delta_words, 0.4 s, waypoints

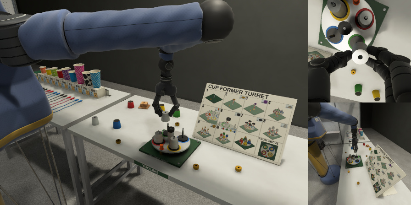R 54 533 1068, 0 100 0, -95 0 32, 29, tips 0 -27 176, 15 25 179, -15 24 178. Base. Camera 710, -1 40 91, 100 2 0

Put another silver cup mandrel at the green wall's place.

R right 11 down 1 near 8 tipaway 0 close 15t500511496i500490497m500492497 B500500500
